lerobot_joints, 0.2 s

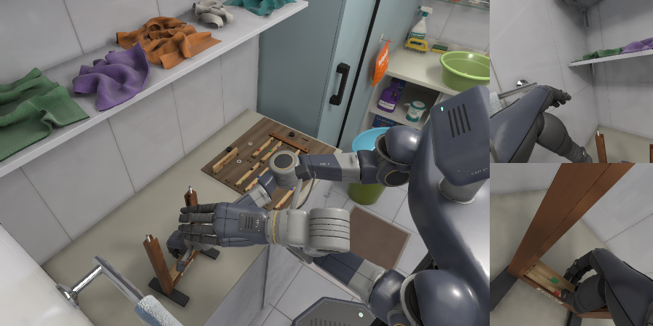R joints -6 77 -97 38 48 -64 75, 682 -8 879, 0 -5 -100, 96 -29 1, 10, tips 16 32 124, 24 57 126, 7 56 125, -10 43 56, -22 41 51. L joints -38 77 24 117 -33 -104 2, 511 125 1321, 62 -34 -71, -78 -34 -52, 96, tips 15 12 123, 21 -106 124, 4 -106 125, -13 -107 122, -28 -104 102. Torso joints 605. Base. Camera 379 486 1852, 13 -70 -70, -98 -18 0
{"right_j1.pos": -6.1, "right_j2.pos": 76.9, "right_j3.pos": -96.6, "right_j4.pos": 37.5, "right_j5.pos": 48.4, "right_j6.pos": -63.5, "right_j7.pos": 75.0, "right_grip.pos": 10, "right_thumb_x.pos": 16.2, "right_thumb_y.pos": 31.6, "right_thumb_z.pos": 123.8, "right_index_x.pos": 24.1, "right_index_y.pos": 56.8, "right_index_z.pos": 125.5, "right_middle_x.pos": 6.5, "right_middle_y.pos": 56.4, "right_middle_z.pos": 125.1, "right_ring_x.pos": -10.1, "right_ring_y.pos": 42.5, "right_ring_z.pos": 55.7, "right_little_x.pos": -21.7, "right_little_y.pos": 41.4, "right_little_z.pos": 51.1, "left_j1.pos": -38.2, "left_j2.pos": 76.9, "left_j3.pos": 24.1, "left_j4.pos": 117.3, "left_j5.pos": -33.0, "left_j6.pos": -103.8, "left_j7.pos": 2.0, "left_grip.pos": 100, "left_thumb_x.pos": 15.1, "left_thumb_y.pos": 12.0, "left_thumb_z.pos": 123.1, "left_index_x.pos": 21.1, "left_index_y.pos": -105.7, "left_index_z.pos": 124.2, "left_middle_x.pos": 4.0, "left_middle_y.pos": -106.2, "left_middle_z.pos": 125.3, "left_ring_x.pos": -12.5, "left_ring_y.pos": -106.9, "left_ring_z.pos": 121.5, "left_little_x.pos": -28.1, "left_little_y.pos": -104.4, "left_little_z.pos": 102.2, "t1.pos": 604.8, "forward.pos": 0.0, "left.pos": 0.0, "turn_left.pos": 0.0}

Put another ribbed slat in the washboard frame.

{"right_j1.pos": -6.3, "right_j2.pos": 76.9, "right_j3.pos": -96.4, "right_j4.pos": 37.2, "right_j5.pos": 48.6, "right_j6.pos": -63.6, "right_j7.pos": 74.8, "right_grip.pos": 10, "right_thumb_x.pos": 16.1, "right_thumb_y.pos": 30.5, "right_thumb_z.pos": 123.8, "right_index_x.pos": 24.0, "right_index_y.pos": 57.8, "right_index_z.pos": 125.6, "right_middle_x.pos": 6.4, "right_middle_y.pos": 57.4, "right_middle_z.pos": 125.2, "right_ring_x.pos": -10.5, "right_ring_y.pos": 42.1, "right_ring_z.pos": 56.1, "right_little_x.pos": -21.2, "right_little_y.pos": 41.3, "right_little_z.pos": 51.2, "left_j1.pos": -38.2, "left_j2.pos": 76.9, "left_j3.pos": 24.1, "left_j4.pos": 117.2, "left_j5.pos": -33.0, "left_j6.pos": -103.7, "left_j7.pos": 2.0, "left_grip.pos": 100, "left_thumb_x.pos": 15.1, "left_thumb_y.pos": 12.0, "left_thumb_z.pos": 123.1, "left_index_x.pos": 21.1, "left_index_y.pos": -105.7, "left_index_z.pos": 124.2, "left_middle_x.pos": 4.0, "left_middle_y.pos": -106.2, "left_middle_z.pos": 125.3, "left_ring_x.pos": -12.5, "left_ring_y.pos": -106.9, "left_ring_z.pos": 121.5, "left_little_x.pos": -28.1, "left_little_y.pos": -104.4, "left_little_z.pos": 102.2, "t1.pos": 604.6, "forward.pos": 0.0, "left.pos": -0.1, "turn_left.pos": 0.0}
